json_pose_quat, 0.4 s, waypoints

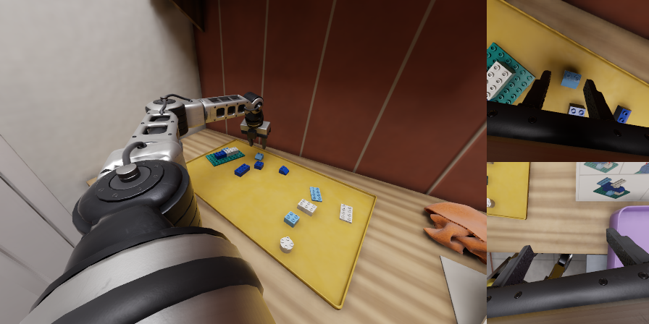R 328 -91 247, 27 22 -94, 64 -77 0, 110. L 443 627 74, 28 20 -94, 58 -81 0, 50. Base. Head 62 34. Camera 82 78 418, 39 74 -56, 88 -47 0
{"right": {"position": [0.328, -0.091, 0.247], "rotation": [0.059, -0.925, -0.337, -0.167], "gripper": 0.110}, "left": {"position": [0.443, 0.627, 0.074], "rotation": [0.053, -0.937, -0.301, -0.168], "gripper": 0.050}, "base": [0.000, 0.000, 0.000], "head": [1.085, 0.589]}

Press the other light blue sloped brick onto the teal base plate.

{"right": {"position": [0.327, -0.091, 0.247]}, "left": {"position": [0.450, 0.619, 0.069], "rotation": [0.047, -0.949, -0.263, -0.169]}}
